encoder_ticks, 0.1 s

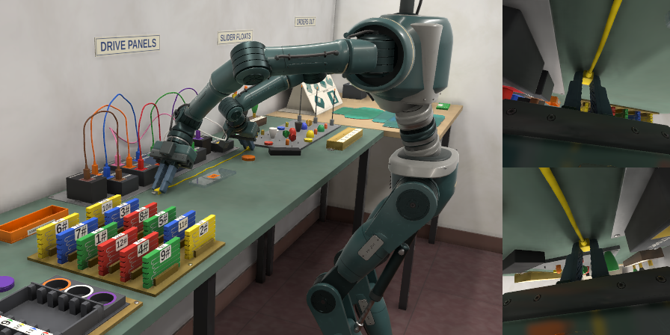R joints 76 -17 -122 33 79 -100 -36, 519 -74 816, 0 -71 -71, 100 1 0, 13. L joints 87 42 -125 73 64 -78 -47, 517 461 816, 1 65 -76, -100 1 0, 13. Torso joints 396. Base. Camera -287 1636 1282, 40 -87 -28, -90 -43 4
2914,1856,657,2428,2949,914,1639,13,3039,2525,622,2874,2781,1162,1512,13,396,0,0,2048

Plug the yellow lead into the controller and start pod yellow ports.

2910,1852,655,2419,2947,916,1635,0,3036,2522,622,2866,2782,1166,1509,0,396,0,0,2048
